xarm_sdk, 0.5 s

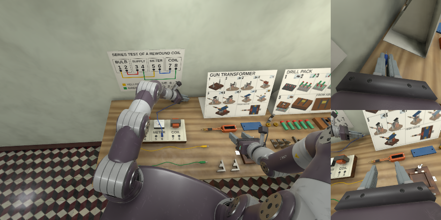R 410 -213 174, 74 28 -61, 35 -94 -1, 50. L 684 82 50, 51 -66 -56, -79 -62 1, 11. Base. Camera 14 23 781, 58 19 -80, 31 -95 0
right.set_servo_cartesian([410.0, -213.5, 174.3, -178.9, -52.4, 19.7])
right.set_gripper_position(451)
left.set_servo_cartesian([684.2, 82.2, 50.2, 179.4, -56.2, -51.5])
left.set_gripper_position(96)
base.move(0.0, 0.0, 0.0)

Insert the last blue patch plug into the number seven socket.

left.set_servo_cartesian([684.8, 81.5, 63.4, 179.3, -56.2, -51.6])
left.set_gripper_position(0)
